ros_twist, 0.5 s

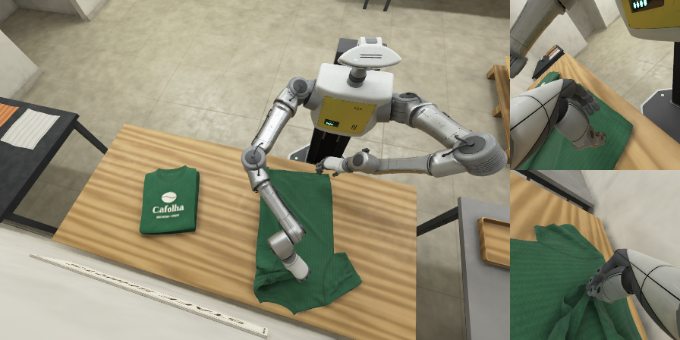R 795 -44 53, 0 1 -100, 52 85 1, 0, tips 18 47 135, 25 54 135, 8 55 137, -11 52 131. L 336 -7 123, 0 0 -100, 19 98 -1, 43, tips 14 -21 134, 25 -80 135, 6 -80 135, -12 -81 131. Base. Camera 939 -128 1220, -42 -18 -89, -28 96 -6

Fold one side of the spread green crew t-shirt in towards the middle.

right_twist: {linear: {x: 0.005, y: -0.019, z: 0.022}, angular: {x: 0.00, y: 0.00, z: -0.07}}
right_gripper: {position: 0.000}
right_thumb: {thumb_x: 0.000, thumb_y: 0.000, thumb_z: 0.000}
right_index: {index_x: 0.000, index_y: 0.000, index_z: 0.000}
right_middle: {middle_x: 0.000, middle_y: 0.000, middle_z: 0.000}
right_ring: {ring_x: 0.000, ring_y: 0.000, ring_z: 0.000}
left_twist: {linear: {x: 0.003, y: -0.014, z: -0.001}, angular: {x: 0.01, y: -0.01, z: 0.03}}
left_gripper: {position: 0.040}
left_thumb: {thumb_x: 0.000, thumb_y: -0.005, thumb_z: 0.000}
left_index: {index_x: 0.000, index_y: 0.005, index_z: 0.000}
left_middle: {middle_x: 0.000, middle_y: 0.002, middle_z: 0.000}
left_ring: {ring_x: 0.000, ring_y: 0.005, ring_z: 0.000}
cmd_vel: {linear: {x: 0.000, y: 0.000}, angular: {z: 0.000}}
